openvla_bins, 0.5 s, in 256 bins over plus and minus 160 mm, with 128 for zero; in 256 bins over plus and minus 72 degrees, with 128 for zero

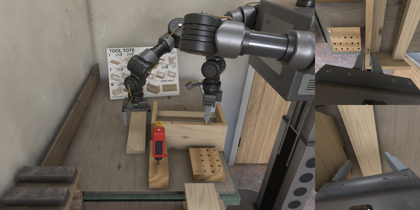R -97 79 1170, 0 86 51, -100 1 -2, 98. L 202 43 1004, -1 86 51, 24 -49 84, 20. Base. Camera 741, 1 -86 -51

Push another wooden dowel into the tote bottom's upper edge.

128 128 128 128 128 128 228 126 148 130 128 128 128 47 128 128 128
